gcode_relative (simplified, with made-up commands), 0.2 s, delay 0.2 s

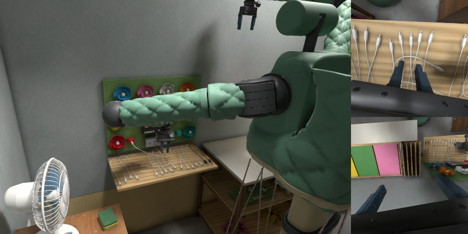R 661 -337 883, 0 0 -100, 0 100 0, 110. L 691 210 129, -7 4 -100, 36 93 1, 25. Base. Camera -402 910 906, 76 -53 -38, -56 -83 5

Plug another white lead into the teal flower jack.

T1 G91 G1 X0.1 Y-1.2 Z-0.3
T2 G91 G1 X-15.3 Y-32.0 Z-25.7 A3.9 B8.7 C-2.4 S25.5
